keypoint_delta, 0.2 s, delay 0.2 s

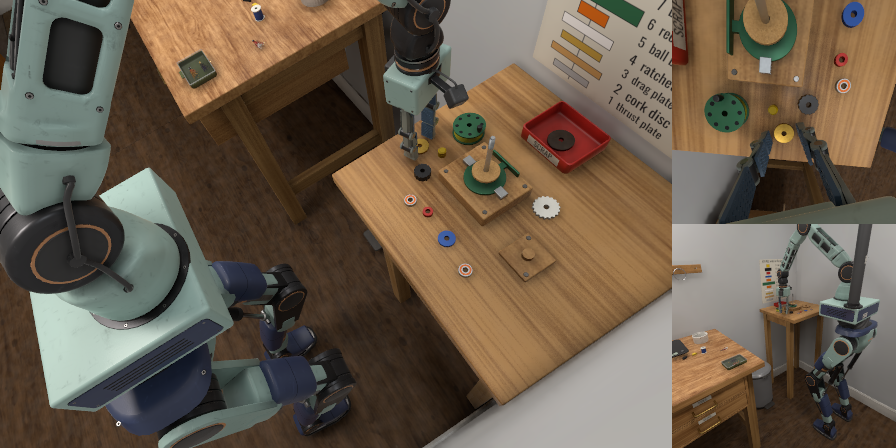R 31 634 491, 0 100 -1, -62 -1 -79, 44. Base. Camera 1479, -17 87 46, 98 19 0

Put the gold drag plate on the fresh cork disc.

R500502500489500486512501514 B500500500
